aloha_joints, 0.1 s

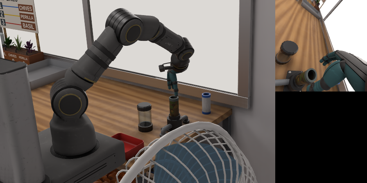R joints 35 38 32 90 21 41 -78, 559 3 947, 0 0 -100, 62 79 0, 67, tips 13 -1 105, 18 79 105, 3 79 105. Torso joints 561. Base. Camera -651 -939 1528, 68 64 -35, 66 -75 -7
[0.609, 0.668, 0.552, 1.564, 0.375, 0.713, -1.367, 0.83, 0.013, -0.001, 0.105, 0.018, 0.079, 0.105, 0.003, 0.079, 0.105, 0.561, 0.000, 0.000, 0.000]

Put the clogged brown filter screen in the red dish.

[0.606, 0.716, 0.552, 1.576, 0.374, 0.663, -1.396, 0.57, 0.013, 0.011, 0.105, 0.018, 0.067, 0.105, 0.003, 0.067, 0.105, 0.561, 0.000, 0.000, 0.000]
